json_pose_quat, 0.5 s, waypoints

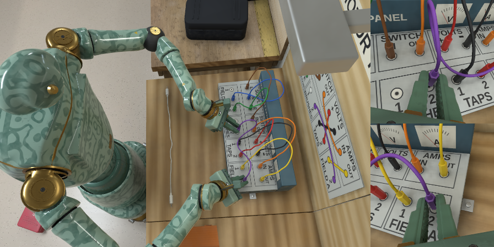R 645 -193 85, 70 32 -64, 41 -91 -1, 12. L 647 7 87, 70 -32 -64, -42 -91 0, 12. Base. Camera 513 -391 1109, -5 39 -92, 100 -6 -8
{"right": {"position": [0.645, -0.193, 0.085], "rotation": [0.092, -0.886, -0.189, -0.413], "gripper": 0.012}, "left": {"position": [0.647, 0.007, 0.087], "rotation": [0.089, 0.883, -0.194, 0.417], "gripper": 0.012}, "base": [0.000, 0.000, 0.000]}

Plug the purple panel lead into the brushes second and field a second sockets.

{"right": {"position": [0.645, -0.194, 0.061], "rotation": [0.091, -0.889, -0.190, -0.408], "gripper": 0.000}, "left": {"position": [0.646, 0.008, 0.062], "rotation": [0.089, 0.887, -0.193, 0.410], "gripper": 0.000}}
